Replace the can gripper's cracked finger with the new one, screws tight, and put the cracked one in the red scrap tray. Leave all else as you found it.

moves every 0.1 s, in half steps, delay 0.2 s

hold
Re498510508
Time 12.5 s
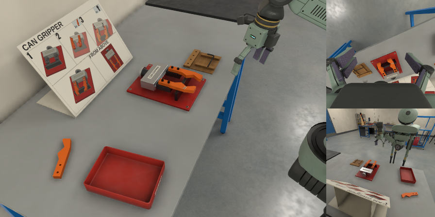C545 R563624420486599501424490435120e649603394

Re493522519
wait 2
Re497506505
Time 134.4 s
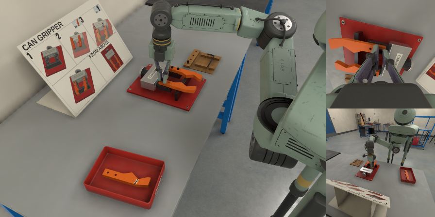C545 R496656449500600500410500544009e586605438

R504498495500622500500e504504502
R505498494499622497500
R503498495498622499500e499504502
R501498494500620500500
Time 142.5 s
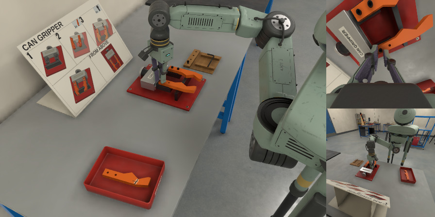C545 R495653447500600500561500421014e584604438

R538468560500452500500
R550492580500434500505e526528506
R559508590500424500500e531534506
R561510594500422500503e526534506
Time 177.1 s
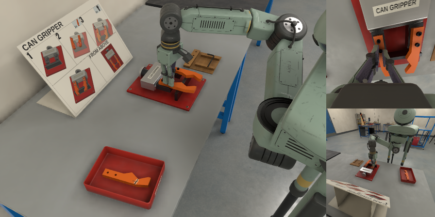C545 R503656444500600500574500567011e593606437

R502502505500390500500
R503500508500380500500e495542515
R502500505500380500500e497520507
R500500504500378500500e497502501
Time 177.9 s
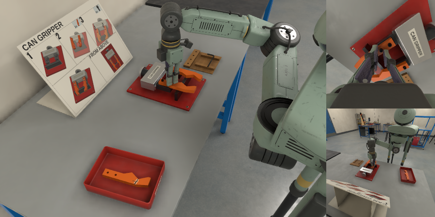C545 R503656446500600499433500575014e591614440

R500500500500480500500e505470489
R503500499500568500500
R506500496500614500500e510460483
R507500495500622500500
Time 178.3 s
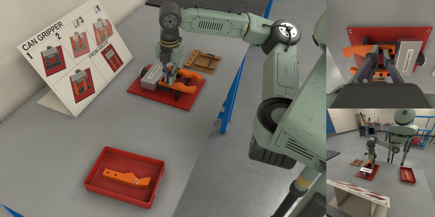C545 R503656447500600500420500560009e592610438

R505500494498624499500e506484492
R503500493498624499497e502494496
R502500492498622499500e498498499
R500500500500500500504e500500500
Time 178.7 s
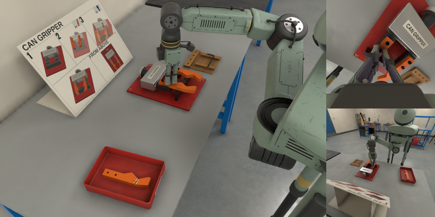C545 R503656445499600500497500600008e593606436

hold
hold
hold
hold
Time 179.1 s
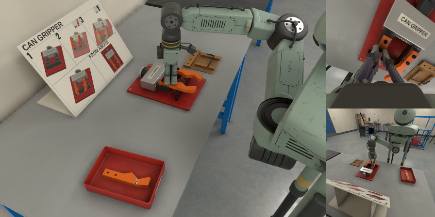C545 R503656445499600500497500600008e593606436

R500500500500500500510
R500500500500500500506
hold
R500492500
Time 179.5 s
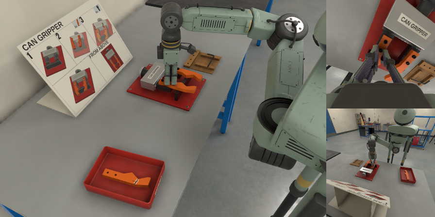C545 R503656445499600500497500600014e593606436

R500480500
R510466511503494504500
R527454526504484506500
R550460548507470512500e558514486
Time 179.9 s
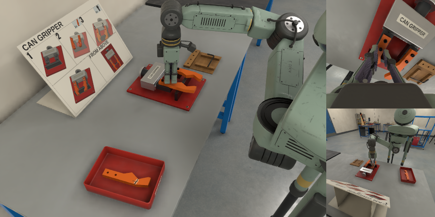C545 R504652446498600501495499600014e594605436

R568486566512458517503e581538484
R582504579515452519500e594562481
R584508583518450518505e586568477
R581508581519450516500e577568475
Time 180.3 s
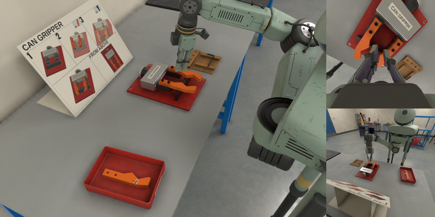C545 R518647459486599506468490594014e610612432

R579508580522450515506e569564471
R580510578524452514500e561562470
R583508582526452515507e551566472
R581512581527454513500e542564473
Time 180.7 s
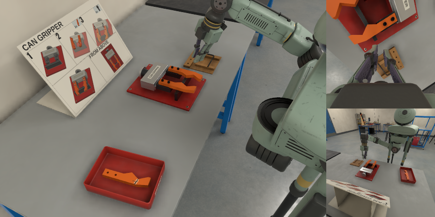C545 R537649478469594514437468570021e625626426

R580518578530454512500e535558474
R566536565527462509500
R545556544520476505500
R522560524510486503500
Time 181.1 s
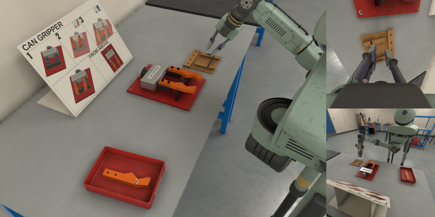C545 R552653492457588520423453544021e632640421

R509546509504494500500
R504524502
hold
R498502499
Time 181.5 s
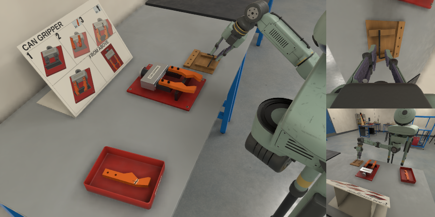C545 R555663496455587521421450537021e634648419

hold
hold
hold
R496508503500500500495
R492518503500500500492e501504498
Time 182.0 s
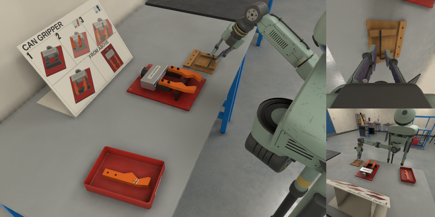C545 R555663495455587521421450537021e634648419

R489522504
R491520505
R491518505
R492514503
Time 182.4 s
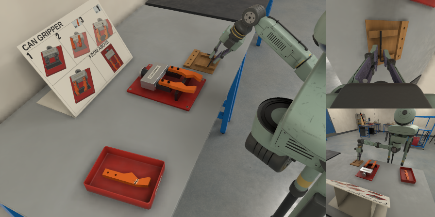C545 R553667496455587521421450537013e633650419

R495508502
R497502501501500503500
R500500500
R500500500500500500486
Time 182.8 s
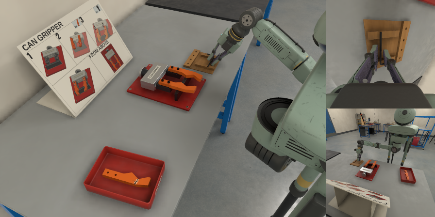C545 R552669497455586521422450537013e633651419

R500500500
hold
hold
hold
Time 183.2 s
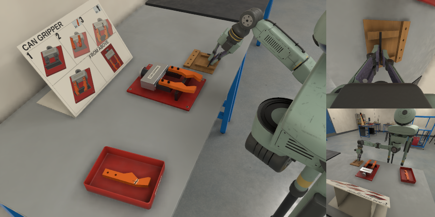C545 R552669497455586521422450537005e633651419

hold
hold
hold
R500488500
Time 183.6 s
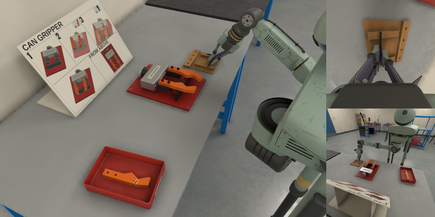C545 R552669497455586521422450537004e633651419

R500472500
R500446500
R499426497497502501500e496454509
R489408490489508504500e488438516
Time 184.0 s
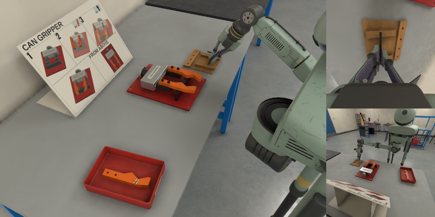C545 R552663497454586521422450537004e632648420

R476408482479516507500
R459430469463526511500
R448462460452532512500e472468522
R443484457446536512500e473480520
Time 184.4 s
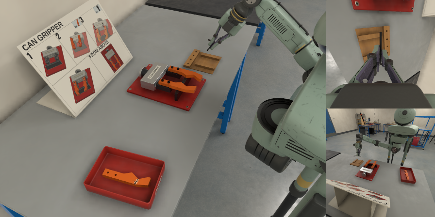C545 R547645493452587513429453553004e628637425

R442492454444538511500e473492520
R440496453442538505500e470494521
R443496457444536502500e470490521
R444496455441536498500e467492522
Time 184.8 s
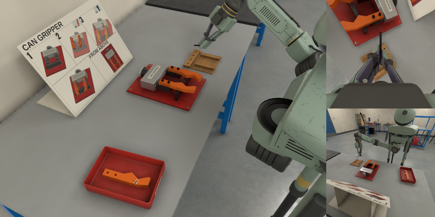C545 R535643483447584492451477584004e622633429

R444496455442534496500e468496520
R442496454441534494500e469498518
R444494455442532492500e470494517
R444496455442530487500e467494517
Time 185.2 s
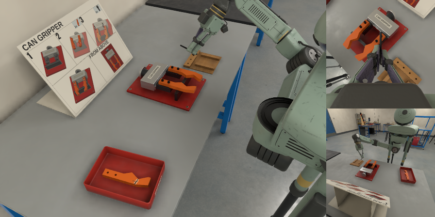C545 R522642474444578471475518595004e615632434

R443494457441528485500e464494518
R444494455442528481500e465492517
R444496455442526479500e466498515
R445496458443524475500e461500517
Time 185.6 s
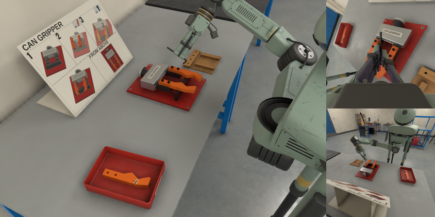C545 R510641464444567451500559581004e608630437

R447496459444522473500e461514517
R454512462451518477500e465536517
R462528468459512480500e469550514
R477534482475506488500e480548508
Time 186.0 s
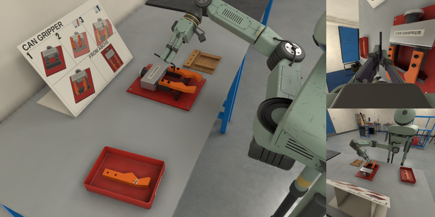C545 R499641455446554436524583550004e600633441

R492528494
R499514497
hold
R499502502501500498500
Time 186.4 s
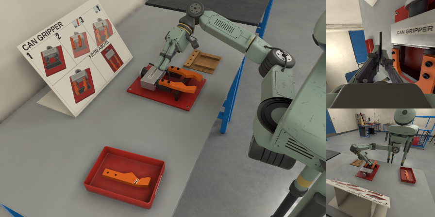C545 R496647453447549431530587540004e597640442

Re500506500
hold
hold
R500504500
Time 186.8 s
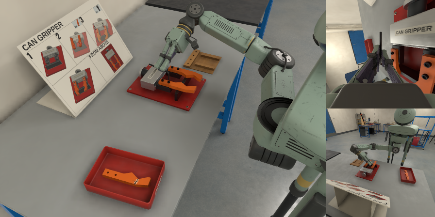C545 R496647453447550431530587540004e597640442

R500510500
R499512502
R499510502
R500508500
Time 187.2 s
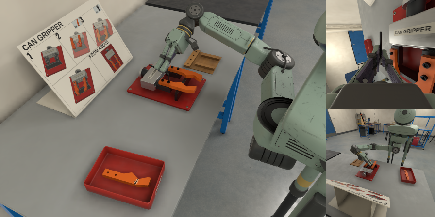C545 R495649453447550431530587540004e597641442

R501508498
hold
R501506498500500500500
hold
